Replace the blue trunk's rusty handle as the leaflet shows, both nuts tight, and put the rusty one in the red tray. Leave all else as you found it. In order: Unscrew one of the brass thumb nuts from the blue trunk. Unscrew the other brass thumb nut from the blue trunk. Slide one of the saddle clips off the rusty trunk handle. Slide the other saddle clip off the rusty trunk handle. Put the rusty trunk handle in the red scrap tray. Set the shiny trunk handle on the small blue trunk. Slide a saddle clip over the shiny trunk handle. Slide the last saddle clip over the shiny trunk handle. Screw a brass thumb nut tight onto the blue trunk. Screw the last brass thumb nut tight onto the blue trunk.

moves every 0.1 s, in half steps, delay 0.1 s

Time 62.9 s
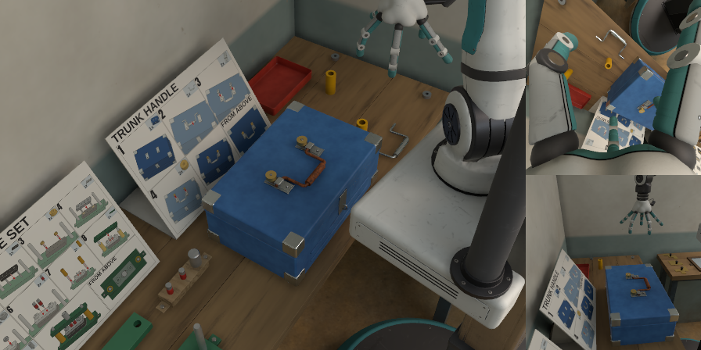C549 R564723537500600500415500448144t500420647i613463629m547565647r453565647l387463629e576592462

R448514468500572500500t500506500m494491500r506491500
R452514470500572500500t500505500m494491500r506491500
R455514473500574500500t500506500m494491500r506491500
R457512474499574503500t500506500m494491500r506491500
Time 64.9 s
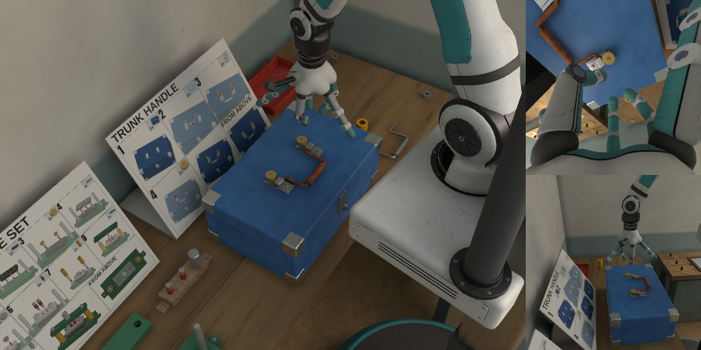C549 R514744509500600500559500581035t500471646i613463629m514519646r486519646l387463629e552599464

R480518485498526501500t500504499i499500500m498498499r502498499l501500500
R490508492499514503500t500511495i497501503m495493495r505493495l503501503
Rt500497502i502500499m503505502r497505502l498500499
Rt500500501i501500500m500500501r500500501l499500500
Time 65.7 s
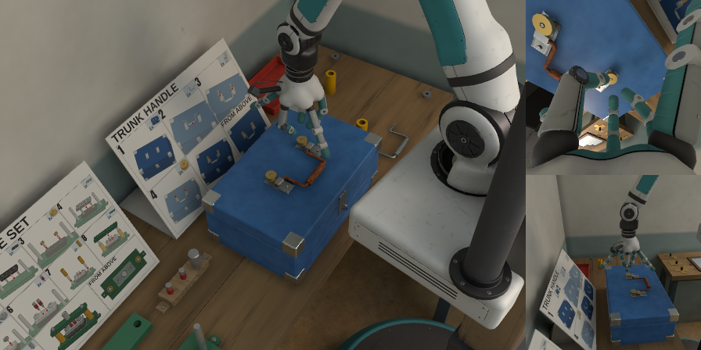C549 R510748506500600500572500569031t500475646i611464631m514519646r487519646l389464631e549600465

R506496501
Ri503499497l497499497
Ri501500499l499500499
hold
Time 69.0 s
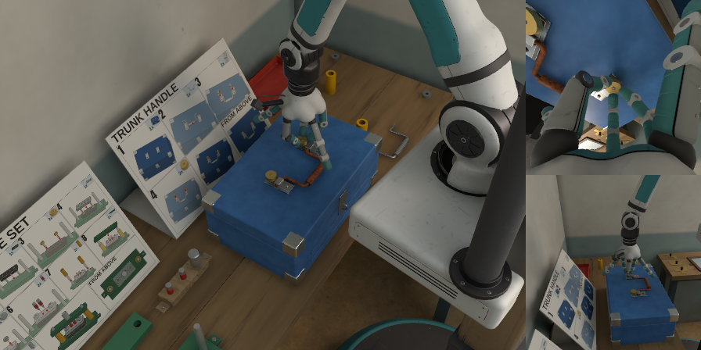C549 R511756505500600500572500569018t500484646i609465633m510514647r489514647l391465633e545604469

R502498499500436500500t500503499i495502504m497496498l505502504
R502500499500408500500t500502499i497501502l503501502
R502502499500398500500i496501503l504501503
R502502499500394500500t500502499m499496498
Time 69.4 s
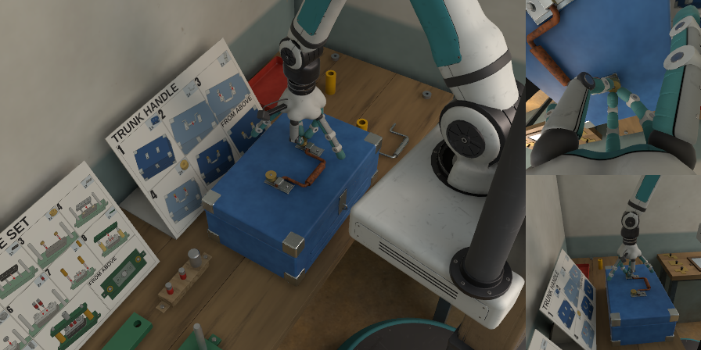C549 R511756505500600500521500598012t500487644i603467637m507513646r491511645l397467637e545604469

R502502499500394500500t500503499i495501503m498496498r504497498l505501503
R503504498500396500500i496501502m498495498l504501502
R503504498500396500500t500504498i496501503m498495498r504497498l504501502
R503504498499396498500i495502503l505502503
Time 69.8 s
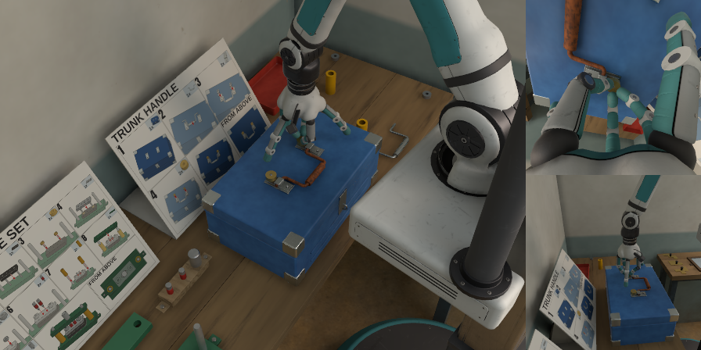C549 R511756505500600501446499584011t500487644i598468641m507512645r491510645l403468641e545604469

R503504498499396498500i495502503m498495497l506502504
R503504498499396498500i498501501l506502503
R503504498498396501500i498501501
R504504499498396501500i497501501
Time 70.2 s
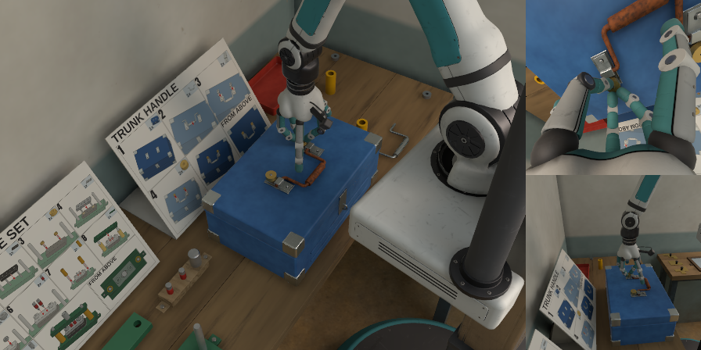C549 R511756505500600500402500522011t500487644i594469643m507512645r491510645l409470644e545604469

R504504499500396500500i497501501r504497498l502501501
R504504499500396500500
R504504499500396500500i498501501
R504504499500396500500
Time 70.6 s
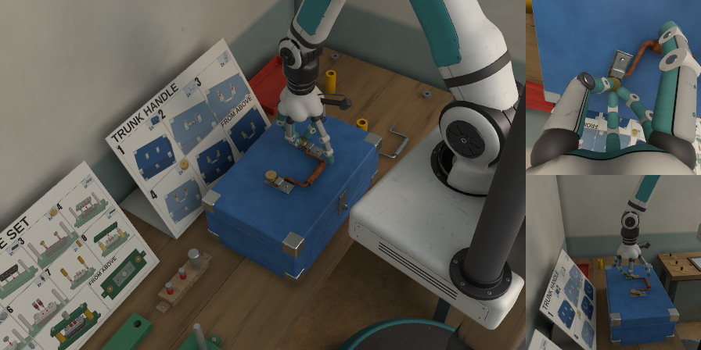C549 R511756505500600500415500448011t500487644i591471644m507512645r491510645l411471645e545604469

R504504499500396500500
R504504499500396500500
R504504499500396500500
R503504501500396500500
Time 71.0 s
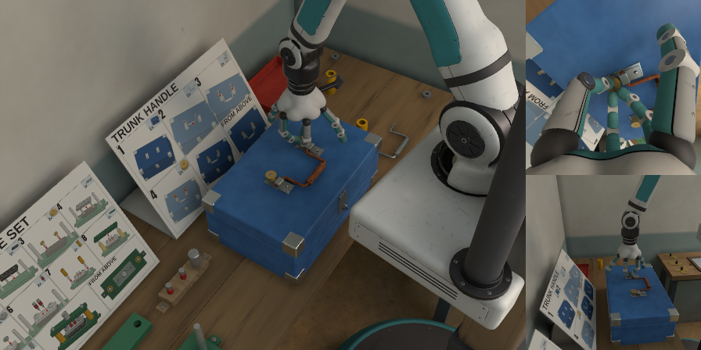C549 R511756505500600500476500403011t500487644i589471645m507512645r491510645l411471645e545604469

R503504501500396500500
R503504501500396500500
R503504501500420500500
R503504501500460500500
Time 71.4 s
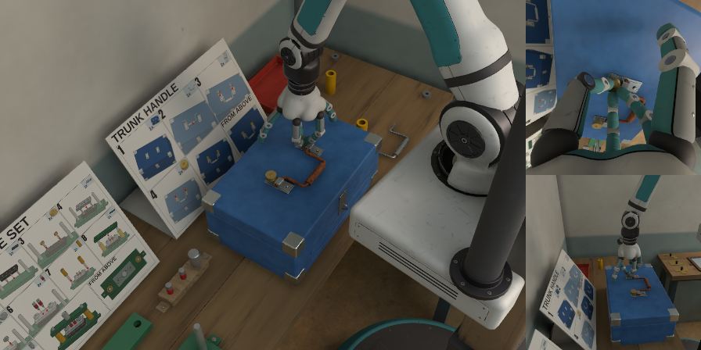C549 R511756505500600500545500411011t500487644i589471645m507512645r491510645l411471645e545604469

hold
hold
R503502501
R503498501500508500500t500501499i506498497m500498499r502499499l494498497
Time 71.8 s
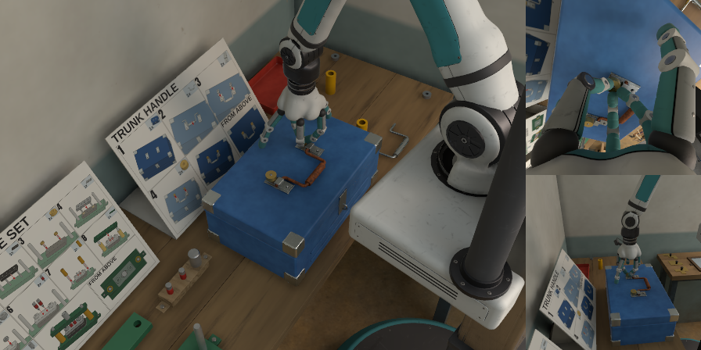C549 R511756505500600500549500413011t500487644i589471645m507512645r491510645l411471645e545604469

R503498501500544500500t500495501i513495492m503503500r498504500l487496492
R503498501500580500500t500492502i517494489m505506501r496507501l482494488
R503498501502598499500t500491503i516495489m505507502r495507502l484495489
R503498501502602499500i513496490
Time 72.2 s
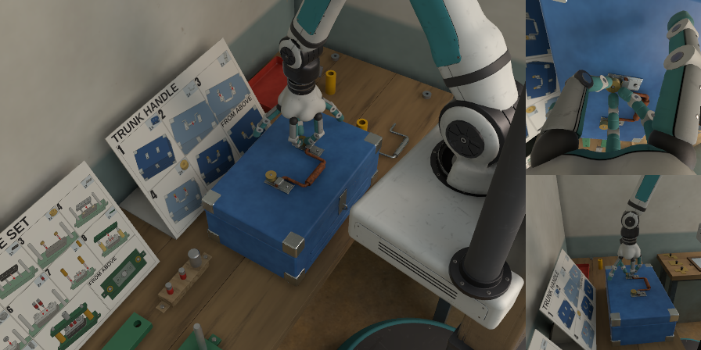C549 R511756505501600500501500400023t500480646i605466636m511516646r489515646l395466635e545604469

R502498499501602502500l493498495
R502500499501602502500l495498496
R503500501500602500500
R503498501500602500500t500500499
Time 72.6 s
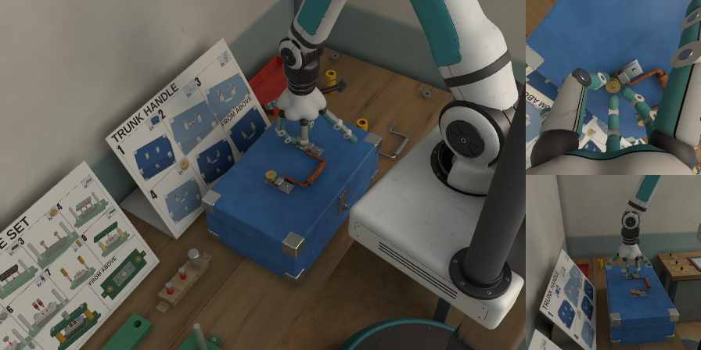C549 R511756505500600500431500428028t500478647i612464630m513518647r487518647l387463629e545604469

R503498501500604500500
R502498499500602500500
R502498499500602500500
R503498501500602500500
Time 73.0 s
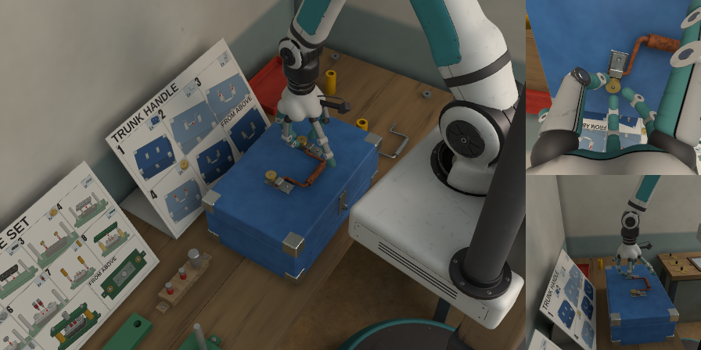C549 R511756505501600500400501497028t500478646i612464630m513518647r487518647l387463629e545604469

R503500501500602500500
R503500501500602500500
R502498499501602502500
R502498499501602502500
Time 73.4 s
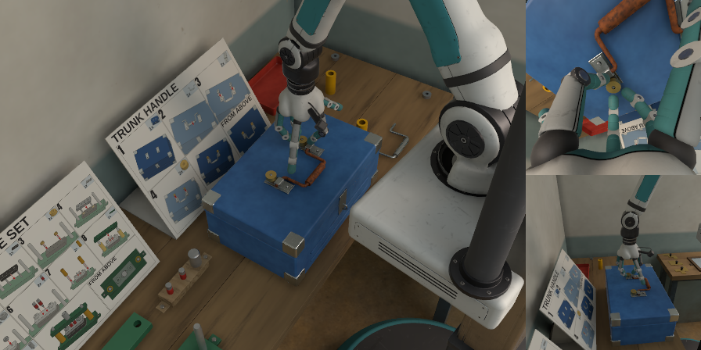C549 R511756505500600500427500568028t500478646i612464630m513518647r487518647l387463629e545604469

R503498501500602500500
R503498501500602500500
R503500501500602500500
R503500498500602500500
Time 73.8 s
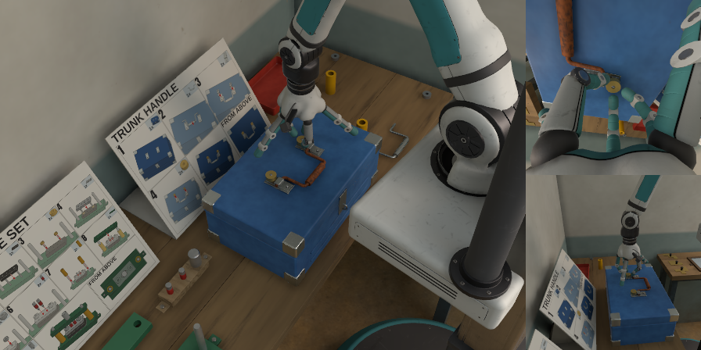C549 R511756505501600500495500600028t500478646i612464629m513518647r487518647l387463629e545604469

R502498499500602500500
R503498501501602502500
R503498501501602502500
R504498499500602500500
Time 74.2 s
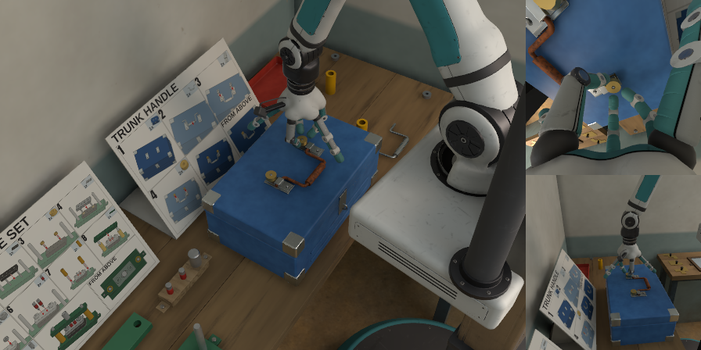C549 R511756505500600500566500575028t500478646i612464629m513518647r487518647l387463629e545604469

R502498499500602500500
R502500499500604500500
R502502499500602500500
R503502501500602500500
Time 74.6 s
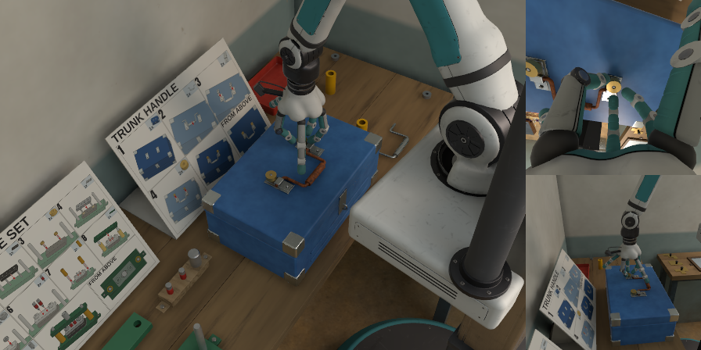C549 R511756505500600500600500507028t500478646i612464629m513518647r487518647l387463629e545604469

R503500501502602499500
R503500501502592499500
R502500499500556500500
hold
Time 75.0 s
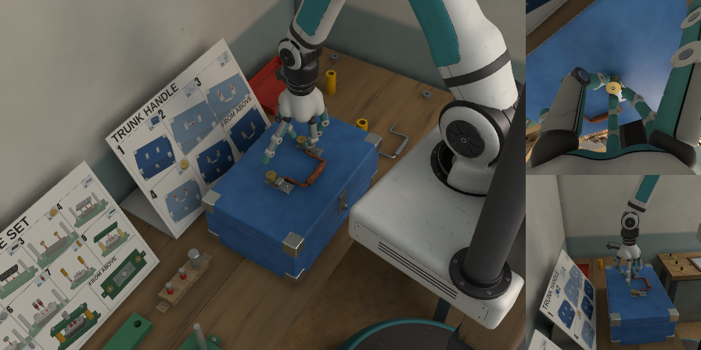C549 R511756505501600500585499447028t500478646i612464629m513518647r487518647l387463629e545605469

hold
hold
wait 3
Rt500503500m498497500r502497500
Rt500504500m497496500r503496500
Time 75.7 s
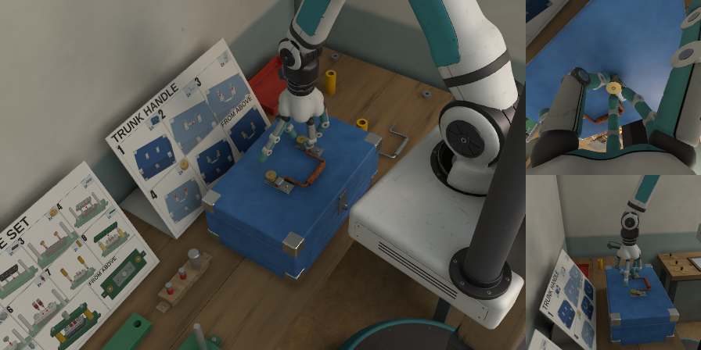C549 R511756505501600500585499447028t500478646i612464629m513518647r487518647l387463629e545605469

Rm497495500r503495500
Rt500504501m497495500r503495500
Rt500504500m499499499r500499499
Rt500502499m498498498r502497498
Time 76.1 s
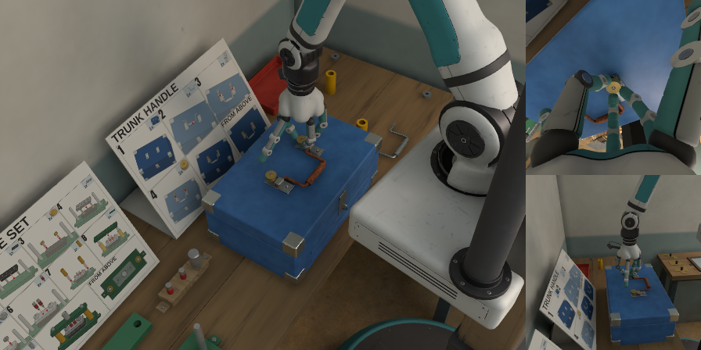C549 R511756505501600500585499447020t500482648i612464629m511515647r489515648l387463629e545604469

Rt500505496i497501503m496495496r504495496l502501502
Rt500507495i494502505m495492496r506492496l506502505
R503500501501478502500m495493496r506493496l507503506
R503500501501436502500t500503499i494502505m497496498r504496498l506502505
R503500501500406500500i494502505r504496497l506502505
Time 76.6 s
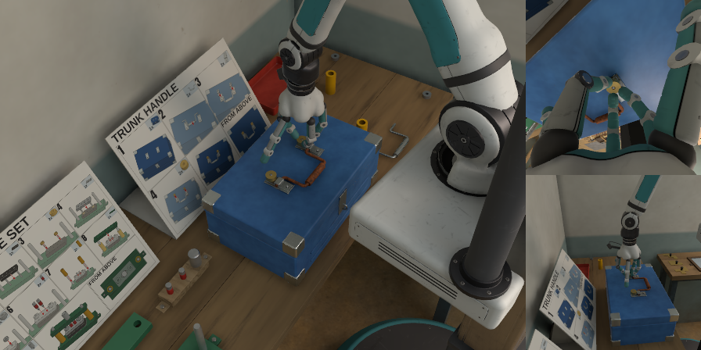C549 R511756505500600500591500458016t500485645i607465634m509513646r490513647l393465634e545604469

R503502501500398500500i494502505l506502505
R502502499500396500500r503496497l505501503
R502502499500396500500t500501499i498500501l501500501
R502502499500396500500
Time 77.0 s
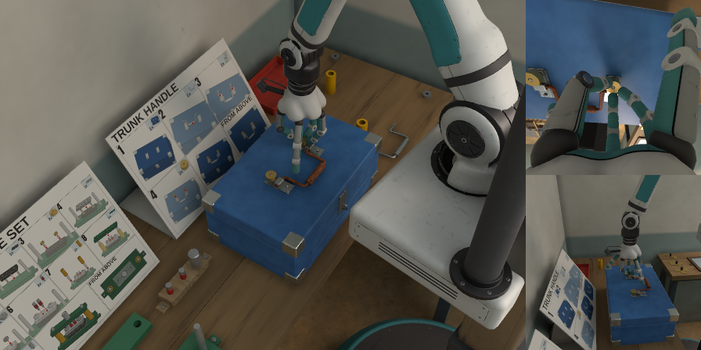C549 R511756505500600500595500532015t500485645i601467639m509513646r490513646l399467639e545604469

R502502499499396498500l501500500
R502502499499396498500i499501500l498500499
R502502499498396501500
R503502498498396501500i499501501l500501500
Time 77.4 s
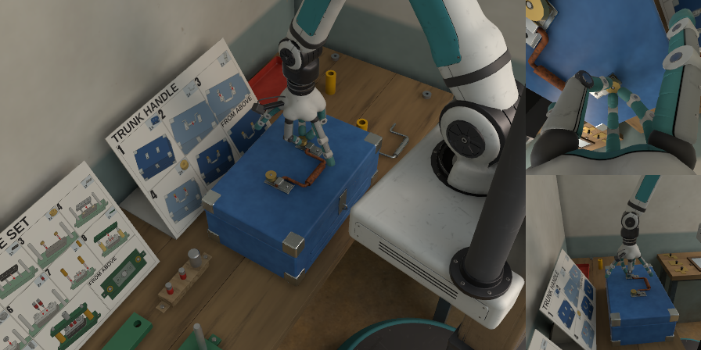C549 R511756505501600500545500589015t500485644i600467639m508513646r490513646l398467638e545604469

R503502498500396500500l501500500
R503502498500396500500
R503502498500396500500l501500501
R503502498500396500500l502501501
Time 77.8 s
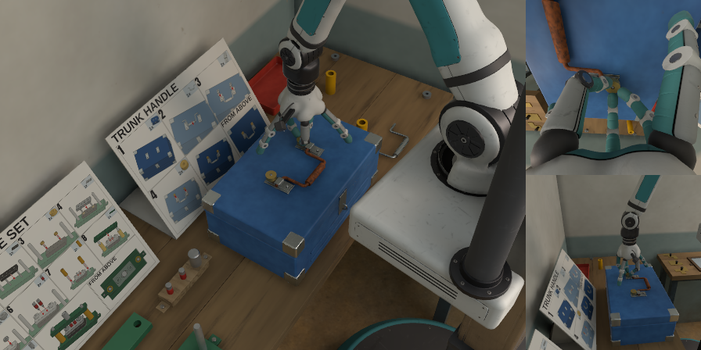C549 R511756505500600500470500595015t500484645i600468639m508513646r490512646l398467638e545604469

R503502498499396498500
R503502498499396498500l501500500
R504502499500396500500l501500500
R506502498500398500500
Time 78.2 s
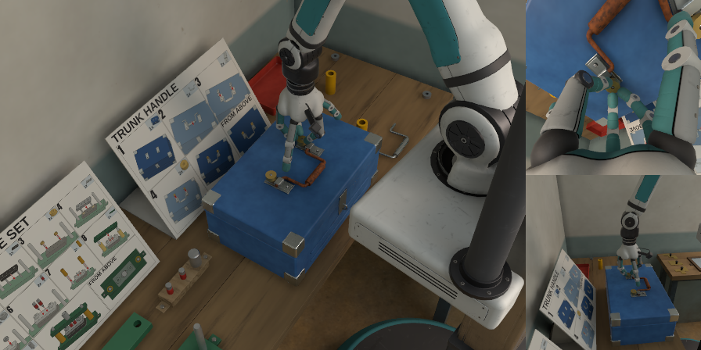C549 R511756505500600500412500547015t500484645i600468640m508513646r490512645l400468639e545604469

R504502499500398500500
R504502499499396498500
R504502499499396498500
R504504499498396501500
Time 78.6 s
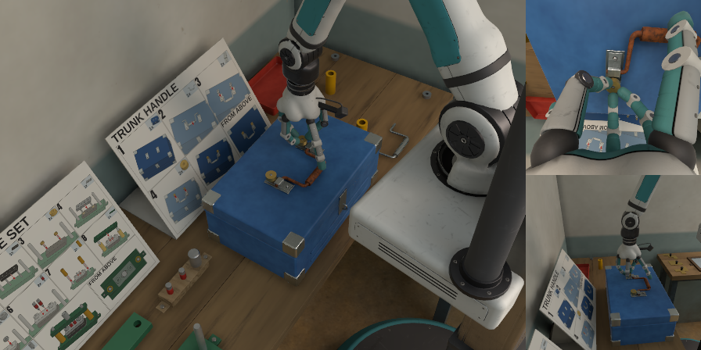C549 R511756505501600500404501472014t500485644i600468640m508513646r491512645l401468639e545604469

R504504499498396501500
R504504499500396500500
R504504499500396500500
R504504499500396500500
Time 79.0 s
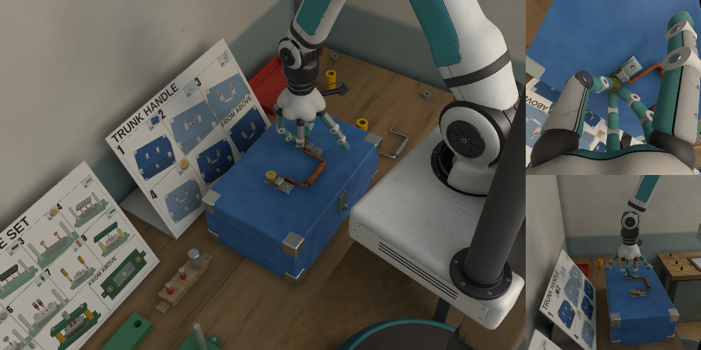C549 R511756505500600500451500413014t500485644i600468640m508513646r491512645l401468639e545604469

R504504499500396500500
R503504501500396500500
R503504501500396500500
R503504501500424500500
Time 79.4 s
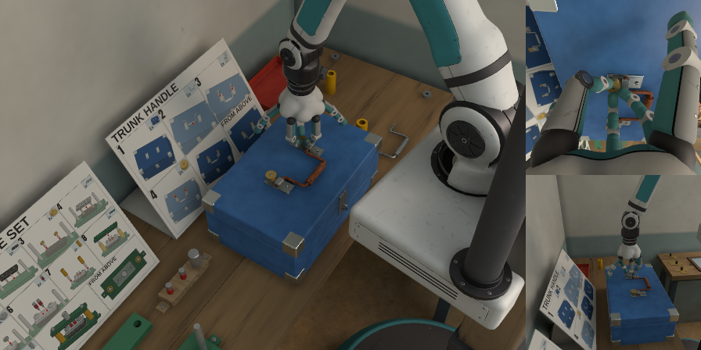C549 R511756505500600500526500403014t500485644i600468640m508513646r491512645l401468639e545604469

R503504501500464500500
hold
hold
R503500501r502498499l499500500
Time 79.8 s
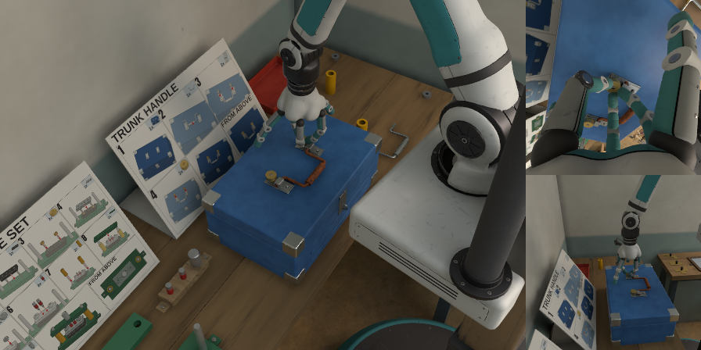C549 R511756505500600500549500413014t500485644i600468640m508513646r491512645l401468639e545604469

R503498501500508500500t500499501i504498497m501499499r501500500l495499497
R503498501500544500500t500495502i509497493m503503500r498504501l490497493
R503498501500580500500t500493502i511496491m505505501r496506501l488496491
R503500501500598500500t500493502i510497492r495506501l491497493
